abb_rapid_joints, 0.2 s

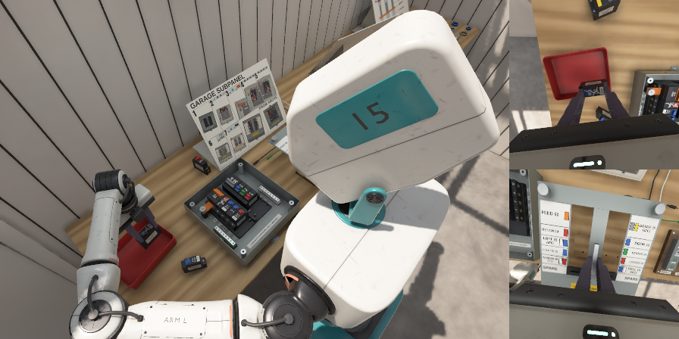R joints 116 82 -102 124 -80 99 -137, 342 -361 188, 0 0 -100, 0 -100 0, 12. L joints 97 47 -97 83 -85 89 -135, 530 298 137, 0 0 -100, 16 -99 0, 47. Torso joints 350. Base. Camera 20 335 946, 42 -43 -80, -73 -69 -1
T_ROB_R: MoveAbsJ [115.8,81.8,-102.4,123.8,-79.8,98.7,-137.5], vmax, fine, tool0;
T_ROB_R: g_MoveTo 11.7;
T_ROB_L: MoveAbsJ [97.0,47.4,-96.6,83.1,-85.2,89.0,-135.5], vmax, fine, tool0;
T_ROB_L: g_MoveTo 47.1;
Set_torso [349.8];
Set_base [0.0,0.0,0.0];

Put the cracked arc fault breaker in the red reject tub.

T_ROB_R: MoveAbsJ [116.1,81.7,-102.1,123.8,-79.4,99.2,-137.3], vmax, fine, tool0;
T_ROB_R: g_MoveTo 0.2;
T_ROB_L: MoveAbsJ [94.9,47.6,-97.1,83.4,-86.3,86.8,-135.3], vmax, fine, tool0;
T_ROB_L: g_MoveTo 37.1;
